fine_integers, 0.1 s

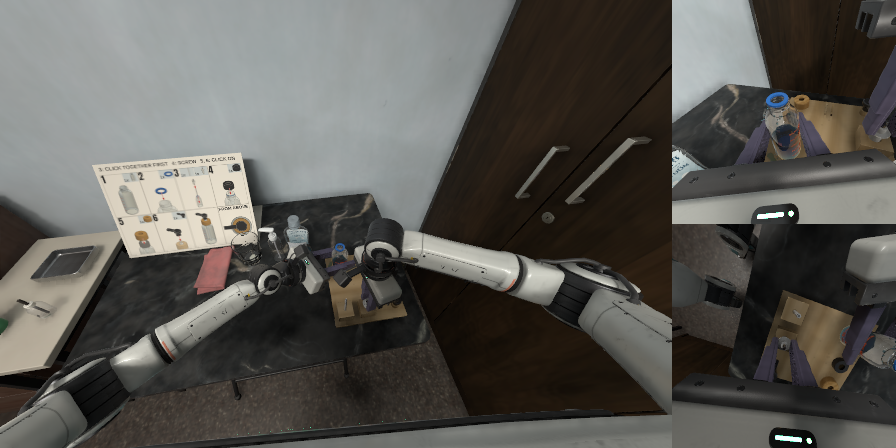R 386 -106 779, 0 0 -100, 96 28 0, 21. L 527 -59 775, 47 -77 -44, -85 -52 0, 47. Base. Head -4 48. Camera 149 -5 1349, 67 -4 -74, -7 -100 0
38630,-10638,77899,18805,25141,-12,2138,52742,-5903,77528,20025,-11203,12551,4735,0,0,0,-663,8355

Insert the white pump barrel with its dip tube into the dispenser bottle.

38631,-10635,77901,18828,25130,-9,36,52733,-5901,77515,20025,-11207,12551,4073,-3,-1,-1,-657,8341
